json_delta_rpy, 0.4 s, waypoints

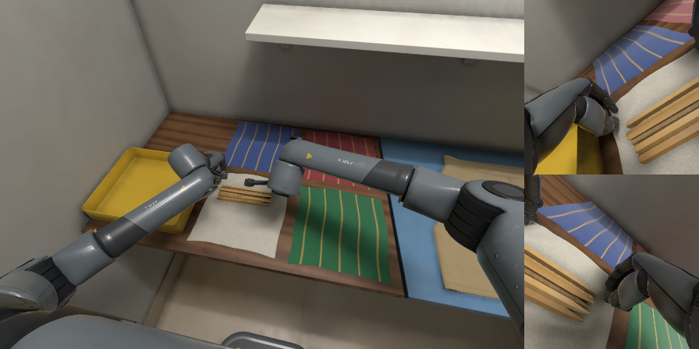R 573 46 16, 4 0 -100, 100 0 4, 8, tips 17 36 123, 25 62 125, 6 60 125, -13 41 67. L 580 252 16, 3 -2 -100, -100 -1 -3, 6, tips 17 -37 122, 25 -60 124, 6 -60 124, -13 -40 67. Base. Head 11 50. Camera 124 15 627, 62 13 -77, 20 -98 0

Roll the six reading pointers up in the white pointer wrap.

{"right": {"position": {"x": -4.4, "y": -0.1, "z": -4.3}, "rotation": {"roll": -0.1, "pitch": 0.2, "yaw": 0.0}, "grip": 0.00, "thumb": {"thumb_x": 2.8, "thumb_y": 23.1, "thumb_z": -9.2}, "index": {"index_x": -1.3, "index_y": -13.7, "index_z": -5.1}, "middle": {"middle_x": 0.0, "middle_y": -13.0, "middle_z": -6.2}, "ring": {"ring_x": 0.0, "ring_y": 0.0, "ring_z": -3.0}}, "left": {"position": {"x": -4.9, "y": 0.5, "z": -4.5}, "rotation": {"roll": 0.1, "pitch": 0.4, "yaw": 0.1}, "grip": 0.00, "thumb": {"thumb_x": 3.0, "thumb_y": -22.0, "thumb_z": -9.0}, "index": {"index_x": -1.0, "index_y": 10.0, "index_z": -4.0}, "middle": {"middle_x": 0.0, "middle_y": 10.0, "middle_z": -5.0}, "ring": {"ring_x": -0.1, "ring_y": -0.1, "ring_z": -5.4}}, "base": {"forward": -0.2, "left": 0.0, "turn_left": 0.0}}
